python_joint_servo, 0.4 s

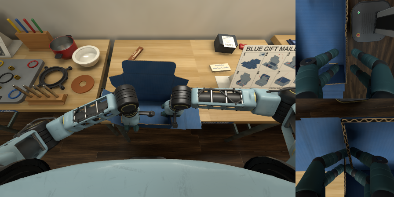R joints 61 44 -95 120 48 -78 -4, 370 -118 40, 17 0 -99, 6 100 1, 0, tips 19 3 125, 19 16 130, -19 7 126, -19 -7 126. L joints 30 28 -63 123 42 -108 70, 306 62 75, -1 0 -100, -100 7 1, 23, tips 19 20 131, 19 -20 131, -19 -19 131, -19 19 131. Torso joints 769. Base. Head 0 60. Camera 118 -1 632, 49 0 -87, -1 -100 0
right.servo_j([1.057, 0.764, -1.663, 2.100, 0.840, -1.363, -0.069])
right.gripper.move(0.000)
right.move_thumb(0.019, 0.003, 0.125)
right.move_index(0.019, 0.016, 0.130)
right.move_middle(-0.019, 0.007, 0.126)
right.move_ring(-0.019, -0.007, 0.126)
left.servo_j([0.516, 0.490, -1.099, 2.153, 0.725, -1.880, 1.219])
left.gripper.move(0.023)
left.move_thumb(0.019, 0.020, 0.131)
left.move_index(0.019, -0.020, 0.131)
left.move_middle(-0.019, -0.019, 0.131)
left.move_ring(-0.019, 0.019, 0.131)
torso.move(0.769)
base.move(0.000, 0.000, 0.000)
head.move(-0.008, 1.055)

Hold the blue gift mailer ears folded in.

right.servo_j([1.064, 0.758, -1.682, 2.090, 0.837, -1.353, -0.062])
right.move_thumb(0.019, 0.018, 0.113)
right.move_index(0.019, -0.002, 0.124)
right.move_middle(-0.019, -0.005, 0.120)
right.move_ring(-0.019, 0.005, 0.120)
left.servo_j([0.770, 0.711, -1.181, 2.350, 0.921, -1.726, 0.886])
left.gripper.move(0.026)
left.move_thumb(0.019, 0.021, 0.131)
left.move_index(0.019, -0.021, 0.131)
left.move_middle(-0.019, -0.022, 0.131)
left.move_ring(-0.019, 0.020, 0.131)
